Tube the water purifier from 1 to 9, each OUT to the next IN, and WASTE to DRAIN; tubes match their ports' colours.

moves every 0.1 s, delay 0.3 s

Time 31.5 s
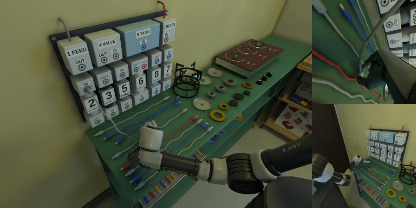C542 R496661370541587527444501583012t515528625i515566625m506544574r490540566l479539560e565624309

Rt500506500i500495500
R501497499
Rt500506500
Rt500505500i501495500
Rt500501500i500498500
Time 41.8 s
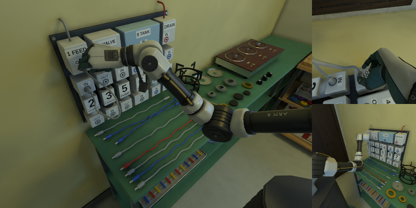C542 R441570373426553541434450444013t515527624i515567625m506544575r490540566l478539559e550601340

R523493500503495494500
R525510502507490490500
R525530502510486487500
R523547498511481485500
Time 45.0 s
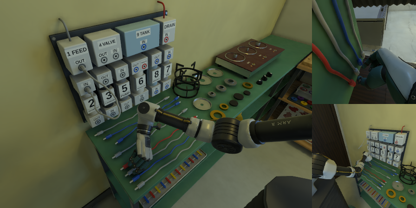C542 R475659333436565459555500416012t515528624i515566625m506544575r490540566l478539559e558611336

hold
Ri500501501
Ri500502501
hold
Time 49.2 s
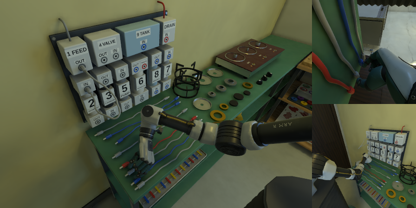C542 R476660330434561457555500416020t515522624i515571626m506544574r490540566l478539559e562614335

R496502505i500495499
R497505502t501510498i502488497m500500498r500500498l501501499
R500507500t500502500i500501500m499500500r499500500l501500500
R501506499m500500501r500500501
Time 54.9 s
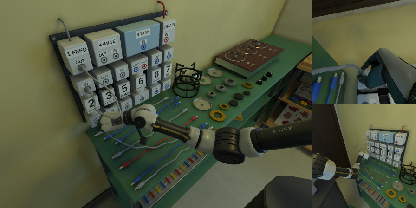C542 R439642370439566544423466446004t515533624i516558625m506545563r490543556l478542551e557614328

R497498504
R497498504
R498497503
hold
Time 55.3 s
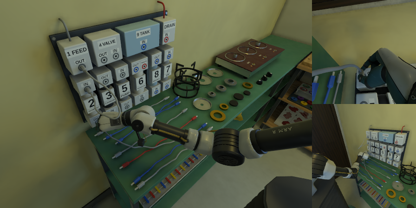C542 R437642372440563549422466448004t515533624i516558625m506545563r490543556l478542551e556614327

hold
R500498499
hold
R499498500t502522492i504481493r500500501
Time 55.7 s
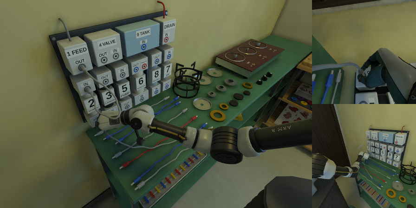C542 R436642373440563549422466448004t516533624i516558625m506545563r490543556l478542551e555613328

R498498503t503528488i505475488
R497497505t502528488i504474488
R496496506t502528488i503473487
R496497507r500500499
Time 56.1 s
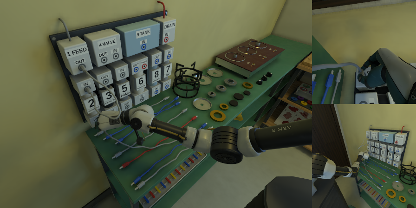C542 R436642373440563549422467448004t516533624i517558625m506545563r490543556l478542551e554612328

hold
R498497505
hold
hold
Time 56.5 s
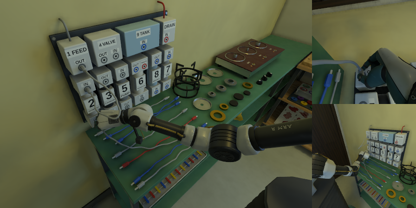C542 R435642374440563549422467447003t518534624i516558625m506545563r490543556l478542551e553611329

R500498501t500515495i503486495
R502499497501500501500t499500500i500499500
R504500494501498501500t500498500i500502500
R507500492501495501500t501496500i499504500
R511499489502493501500t501497499i499504499
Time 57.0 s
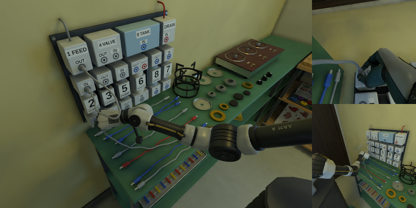C542 R436642374440563549422466447003t518533624i516559625m506545563r490543556l478542551e554611329

R512498487502493502500
R508497490t499499500i500503500m500498503r500498504l500499503
Rt498499501m500499503
R501499499m500499507r500498507l501498506
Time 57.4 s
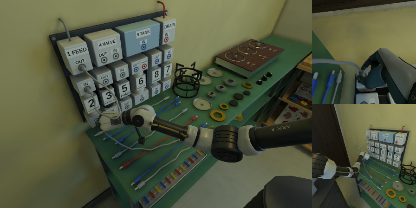C542 R438643372436562546425466443009t518530624i516562625m506545563r490543556l478542551e557614329

hold
R501498499t499500500r500500504l500500503
R501498499t499505500i500496500m500500505r500500503l500500503
R501500499
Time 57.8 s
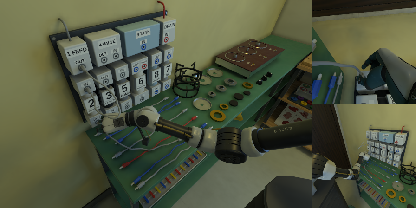C542 R439642370434560545428466440011t516528624i516565625m507544567r490541560l478540554e560615329

R500500500t500505500i500496500
R500499500t500504500i500496500
Rt500504500i500496500
R500498499t500504500i501495500
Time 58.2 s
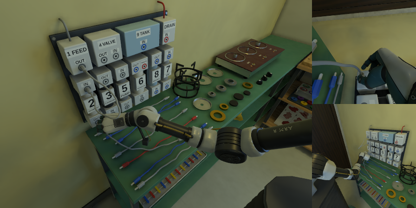C542 R440643370434561545428466440006t515532624i516562625m507543574r490541565l478539559e559615329

R499498501t500504500i501495500
R498497503t500504500i501495500
R497495505t499505500i500495500
R496494508t499506500i500495500
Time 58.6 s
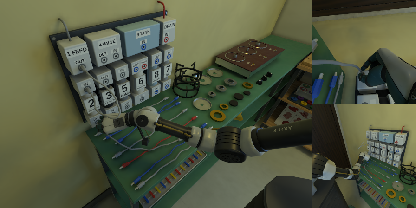C542 R439643370434561545428466440000t515536624i516557625m507543574r490541566l478539559e559615330

R495493511t500510497i501491497
R493492515t499512496i501489496m500500499r500500499l500500499
R492493516m500500498r500500498
R492494515t499514496l501500498
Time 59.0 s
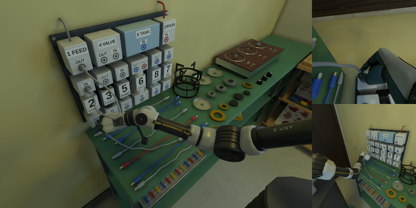C542 R439643371434561544428466440000t516537626i516554626m507543574r490541566l478539559e558614330

R493494515t499515496i501491497m500500498
hold
hold
hold
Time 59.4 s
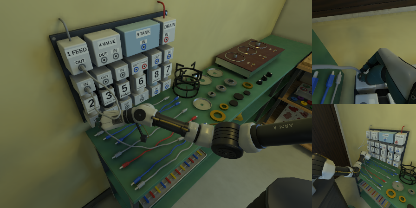C542 R437642372434562543428465440000t516535626i517552626m507543572r490541564l479539558e555611332

R496495511t499513497i501492498
R498497507t499505498i500501500m500500501r500500501l500500501
R499498503t499495499i499509500m500500503r500500502l500500502
R501498499t499491499i499511499
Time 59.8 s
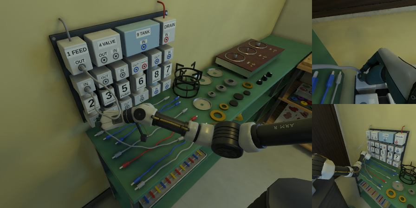C542 R437642372434562542428465440000t516536626i516552626m507543571r490540564l479539557e555611332

R502498497t498490499i499511498
R505496494t499495499i499509498r500500501
R508487492i499503500
R513481492i500500501
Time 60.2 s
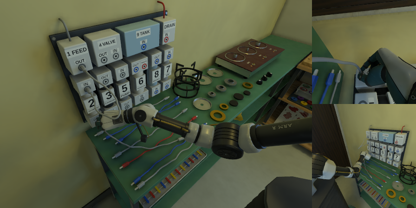C542 R438642373434561544428466440004t516533625i516560626m507543574r490540565l479539559e557613332

R514478493i500498501
R515479495
R520480496499503498500
R527483497497507495500
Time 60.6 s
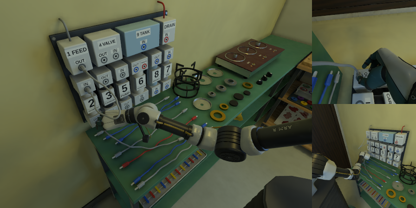C542 R441639371434560545428466440012t515528624i515567625m507543574r490540566l479539559e561616330

R534490499494513491500
R538497502493519489500
R541503504491525489500
R544506505491529489500
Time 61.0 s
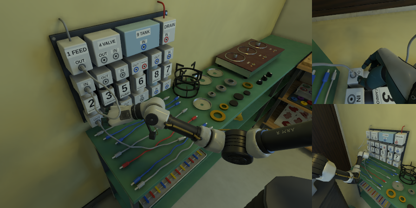C542 R449632370438563546424467443012t515528624i515566625m507543574r490540566l479539559e568620330

R546506504491533490500
R547506502491535490500
R548506500492536491500
R548506499492536492500
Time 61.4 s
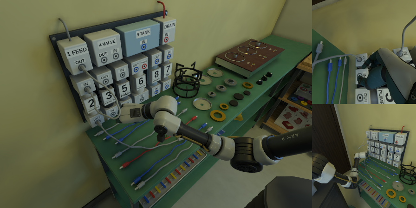C542 R468633373469578554405476479012t515528624i515566625m507543574r490540566l479539559e576626323

R548507498493537493500
R548507498494537493500
R547507497496537492500
R546507497497537492500
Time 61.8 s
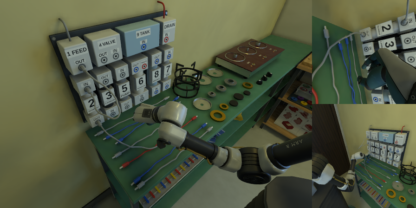C542 R489636374505586551405488530012t515528624i515566625m507543574r490540566l479539559e577628316

R544509496498537493500
R541510495500535493500
R536517495501531493500
R529523496502526494500
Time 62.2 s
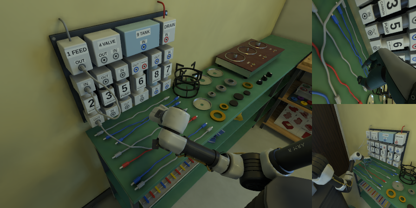C542 R507639373532587537427497569012t515528624i515566625m507543574r490540566l479539559e577628313

R519528497502516496500
R508527498
R503518499
hold
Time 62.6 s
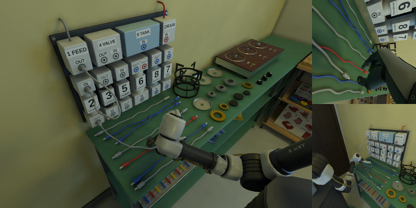C542 R524648371552583518467500594012t515528624i515566625m507543574r490540566l479539559e578629313

R500499499
hold
hold
hold
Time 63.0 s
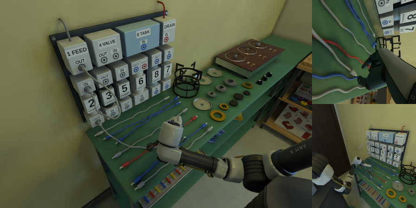C542 R525654371554583518468500595012t515528624i515566625m507543574r490540566l479539559e580629312

R499502499501501495500
R499506499503501489500
R498509498505501485500
R498510498505501484500
R499512499504501486500
R500514499503501489500
